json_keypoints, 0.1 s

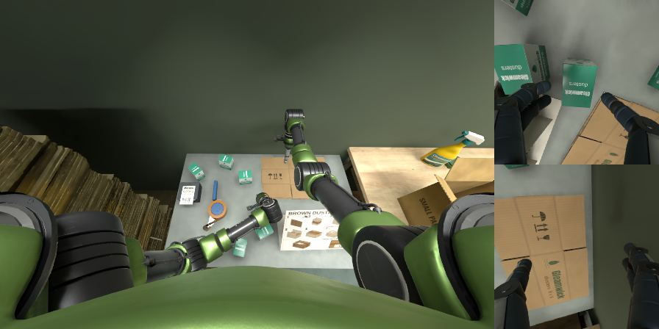R 667 -221 225, 21 0 -98, 98 0 21, 126, tips 0 -75 146, 12 74 147, -12 74 147. L 340 -79 132, 0 0 -100, 96 30 0, 71, tips 0 45 146, 12 -44 146, -12 -44 147. Base. Head 0 60. Camera 101 -1 1025, 50 0 -87, 0 -100 0
{"right": {"points": [642.2, -221.7, 342.6, 595.7, -221.4, 210.0, 738.6, -221.4, 240.4], "thumb": [0.0, -74.9, 145.6], "index": [11.5, 73.6, 146.7], "middle": [-11.5, 73.6, 146.7]}, "left": {"points": [339.3, -78.7, 252.0, 383.3, -65.0, 132.2, 296.0, -92.1, 131.8], "thumb": [0.0, 44.5, 145.6], "index": [11.5, -44.0, 146.5], "middle": [-11.5, -44.0, 146.5]}, "base": [0.0, 0.0, 0.000], "head": [0.002, 1.046]}

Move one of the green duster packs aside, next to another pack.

{"right": {"points": [642.4, -221.7, 342.4, 595.8, -221.5, 209.9, 738.8, -221.5, 240.1]}, "left": {"points": [341.2, -80.2, 212.5, 380.9, -67.8, 92.6, 302.3, -92.3, 92.3], "thumb": [0.0, 39.5, 145.6], "index": [11.5, -39.0, 146.5], "middle": [-11.5, -39.0, 146.5]}, "base": [0.2, -0.1, 0.000]}
